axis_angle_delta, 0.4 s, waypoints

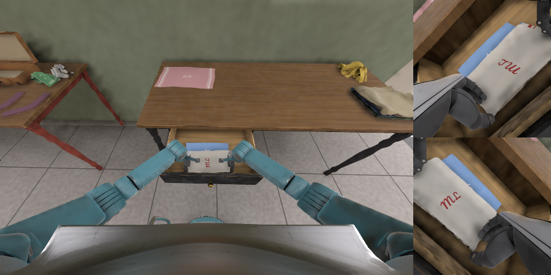R 418 -132 692, -39 0 -92, 92 -1 -39, 35, tips 15 22 124, 21 71 125, 4 72 125. L 421 105 691, -39 1 -92, -92 2 39, 34, tips 15 -22 125, 21 -71 125, 4 -71 125. Base. Head 0 55. Camera 125 0 1399, 57 0 -82, 0 -100 0

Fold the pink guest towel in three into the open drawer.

right position: 3.4 -0.5 8.6; rotation: -0.02 -1.00 -0.02 18.8; gripper: 3.4; thumb: 0.0 0.0 0.0; index: 0.0 0.1 0.1; middle: 0.0 0.0 0.0
left position: 3.5 0.1 8.6; rotation: -0.01 -1.00 0.00 18.9; gripper: 3.4; thumb: 0.0 0.0 0.0; index: 0.0 0.0 0.0; middle: 0.0 0.0 0.0
